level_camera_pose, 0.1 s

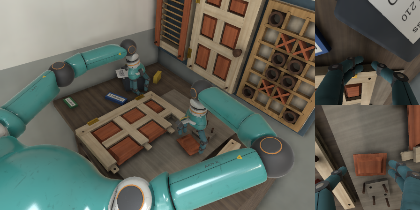R 171 684 608, 1 100 -1, -53 1 85, 97, tips 0 -58 146, 12 57 147, -12 57 147. L -30 703 932, 29 96 -1, 67 -19 72, 18, tips 0 18 146, 12 -17 147, -12 -17 146. Base. Camera 742, 4 65 76, 100 -6 0
R543671402501600499447501585097t500500500i500500500m500500500 L493676483529596499567481572018t500500500i500500500m500500500 B500500500

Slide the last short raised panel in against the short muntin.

R543671402500600499447501585098
